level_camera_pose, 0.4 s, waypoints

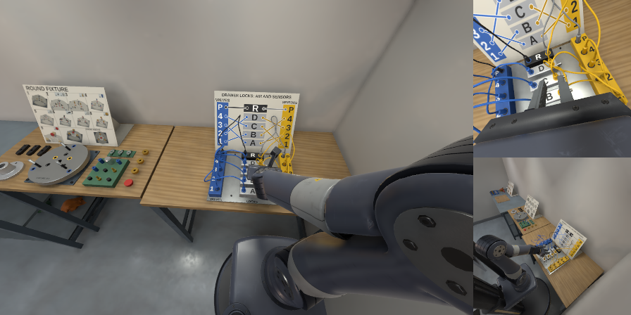R 103 528 371, 10 70 71, 99 0 -15, 25. Base. Camera 662, 0 78 63, 100 0 0
R526632343510570571599500485025 B500500500

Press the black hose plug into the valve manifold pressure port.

R523625336511573567599500484030
